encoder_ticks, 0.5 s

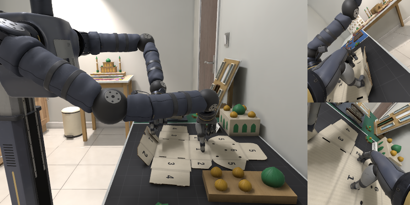R joints 57 6 -55 49 77 -67 -60, 617 18 16, 2 1 -100, 8 100 1, 81, tips 11 -5 123, 23 90 126, 6 92 124, -10 41 65, -21 39 59. L joints 93 33 -131 105 26 13 47, 433 -5 57, 3 -37 -93, -5 93 -37, 38, tips 14 -10 115, 15 -84 116, 6 -43 74, -10 -40 66, -21 -39 60. Torso joints 677. Base. Camera 532 -797 378, -12 96 -24, 99 11 -2
2699,2120,1427,2608,2929,1291,1370,81,11,-5,123,23,90,126,6,92,124,-10,41,65,-21,39,59,3101,2420,555,3238,2343,2193,2588,38,14,-10,115,15,-84,116,6,-43,74,-10,-40,66,-21,-39,60,677,0,0,2048

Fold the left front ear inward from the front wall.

2692,2111,1423,2581,2929,1295,1356,77,15,0,125,24,93,126,7,90,125,-10,41,64,-21,39,58,3111,2398,529,3130,2348,2272,2626,39,17,-9,115,15,-83,116,6,-44,74,-10,-40,66,-21,-38,61,676,0,0,2048
